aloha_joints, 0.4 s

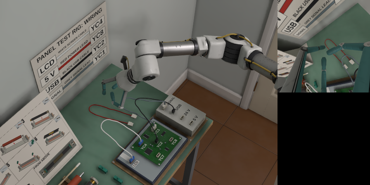R joints 74 33 -67 82 -132 72 28, 772 -108 143, 62 4 -78, -74 -30 -60, 9, tips 0 0 200, 14 8 146, -13 8 146. Torso joints 390. Base. Camera 172 761 1437, 29 -56 -78, -89 -46 0
[1.294, 0.572, -1.167, 1.427, -2.304, 1.254, 0.489, 0.05, 0.000, 0.000, 0.200, 0.014, 0.008, 0.146, -0.013, 0.008, 0.146, 0.390, 0.000, 0.000, 0.000]

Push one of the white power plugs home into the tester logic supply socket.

[1.177, 0.478, -1.145, 1.211, -2.422, 1.073, 0.660, 0.05, 0.000, 0.000, 0.200, 0.014, 0.008, 0.145, -0.014, 0.008, 0.145, 0.390, 0.000, 0.000, 0.000]
